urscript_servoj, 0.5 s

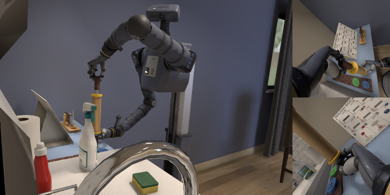R joints -23 7 -12 84 -13 35 95, 397 -89 70, 52 85 -3, 85 -51 16, 22, tips 15 29 124, 21 65 126, 6 66 126, -11 63 122, -28 61 109. L joints 112 18 -98 118 77 -57 57, 402 -84 401, 1 1 -100, -62 79 1, 23, tips 15 -26 124, 24 -64 125, 7 -64 125, -10 -42 56, -22 -42 51. Torso joints 868. Base. Camera 788 1162 535, -48 -86 -17, -88 48 7
servoj([-0.4031, 0.1273, -0.2177, 1.4615, -0.2319, 0.6194, 1.6566]) # right
rq_move(197) # right
set_thumb([0.015, 0.029, 0.124]) # right
set_index([0.021, 0.065, 0.126]) # right
set_middle([0.006, 0.066, 0.126]) # right
set_ring([-0.011, 0.063, 0.122]) # right
set_little([-0.028, 0.061, 0.109]) # right
servoj([1.9502, 0.3213, -1.7040, 2.0655, 1.3491, -0.9924, 0.9892]) # left
rq_move(195) # left
set_thumb([0.015, -0.026, 0.124]) # left
set_index([0.024, -0.064, 0.125]) # left
set_middle([0.007, -0.064, 0.125]) # left
set_ring([-0.010, -0.042, 0.056]) # left
set_little([-0.022, -0.042, 0.051]) # left
set_torso([0.868])
set_base([0.000, 0.000, 0.0000])

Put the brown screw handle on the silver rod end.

servoj([-0.4026, 0.1289, -0.2192, 1.4549, -0.2331, 0.6117, 1.6579]) # right
rq_move(237) # right
set_thumb([0.014, 0.057, 0.112]) # right
set_index([0.020, 0.046, 0.119]) # right
set_middle([0.006, 0.059, 0.124]) # right
set_ring([-0.011, 0.059, 0.120]) # right
servoj([1.7538, 0.3526, -1.5704, 1.8173, 1.9251, -0.9729, -0.2968]) # left
rq_move(236) # left
set_thumb([0.016, -0.040, 0.121]) # left
set_index([0.023, -0.055, 0.122]) # left
set_middle([0.007, -0.060, 0.124]) # left
set_ring([-0.011, -0.043, 0.056]) # left
set_little([-0.021, -0.041, 0.051]) # left
set_torso([0.866])
set_base([0.000, 0.000, -0.0001])
